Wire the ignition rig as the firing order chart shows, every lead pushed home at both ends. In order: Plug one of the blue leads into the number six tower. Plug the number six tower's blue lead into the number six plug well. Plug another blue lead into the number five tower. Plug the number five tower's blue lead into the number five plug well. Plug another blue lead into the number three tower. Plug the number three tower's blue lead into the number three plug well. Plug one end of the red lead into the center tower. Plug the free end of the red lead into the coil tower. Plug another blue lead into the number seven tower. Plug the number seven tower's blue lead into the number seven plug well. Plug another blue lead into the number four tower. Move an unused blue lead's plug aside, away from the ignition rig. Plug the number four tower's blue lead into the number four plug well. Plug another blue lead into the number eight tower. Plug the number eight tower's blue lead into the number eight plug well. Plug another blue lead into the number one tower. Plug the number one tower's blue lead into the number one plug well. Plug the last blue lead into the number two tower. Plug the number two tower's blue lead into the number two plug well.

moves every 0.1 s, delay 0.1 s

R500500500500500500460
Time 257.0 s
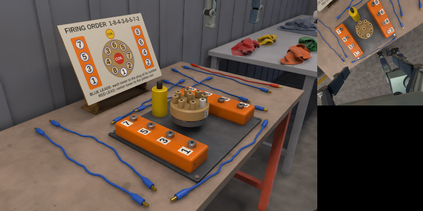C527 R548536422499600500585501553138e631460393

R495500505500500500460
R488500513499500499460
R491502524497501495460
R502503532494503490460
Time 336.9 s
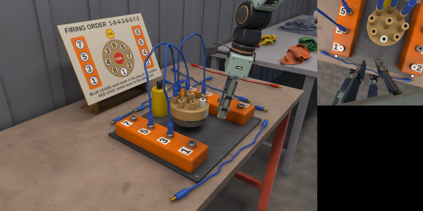C527 R550600430482598503518500598032e594464380

hold
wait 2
B501497500
B502494500
B504490500
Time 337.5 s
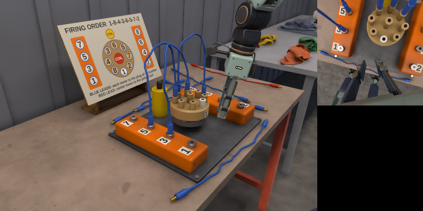C527 R550600431483598503518500598032e594464381

B505486500
B506482500
B507479500
B509477500
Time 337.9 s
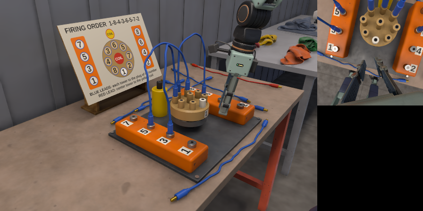C527 R552600437483598503518500598032e596464386

B510474500
B511471501
B511469501
B512467500
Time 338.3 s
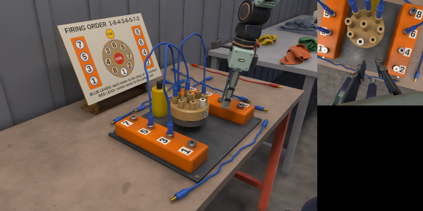C527 R557600450483598503518500598032e601464401

B513465500
B513463500
B513463500
B514462500
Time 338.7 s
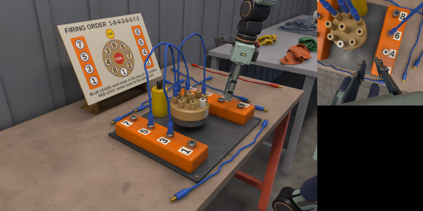C527 R563600466483598503518500598032e607464416

B514461501
B514461501
B514462500
B514463500
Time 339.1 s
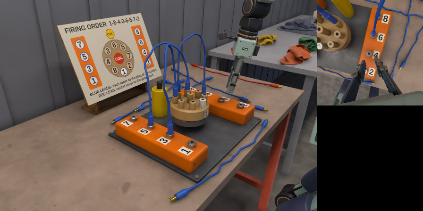C527 R568600481482598503518500598032e611464429

B513463500
B513464500
B512466500
B512468500
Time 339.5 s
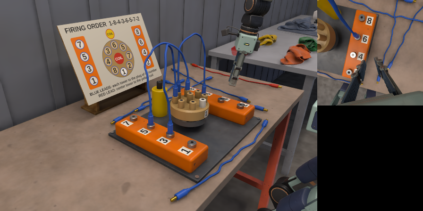C527 R574600497482598503518500598032e617464445

B511470501
B510473501
B509475500
B508478500
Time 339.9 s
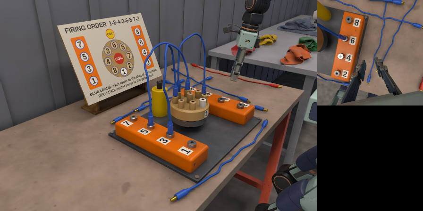C527 R578600509482598503518500598032e622464458

B507481500
B505485500
B504488500
B503492500
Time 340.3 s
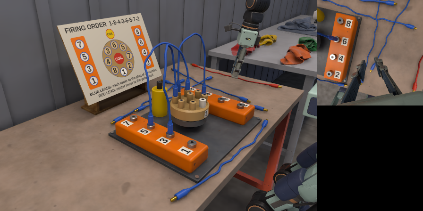C527 R581600517482598503518500598032e625464467

B502495500
hold
hold
R506491496500501498500
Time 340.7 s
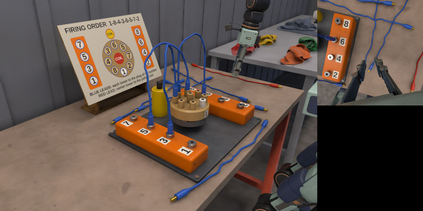C527 R582600519482598503518500598032e626464469

R513482492499502495500
R525475490498503492500
R535473492498505488500
R540478496499506485500
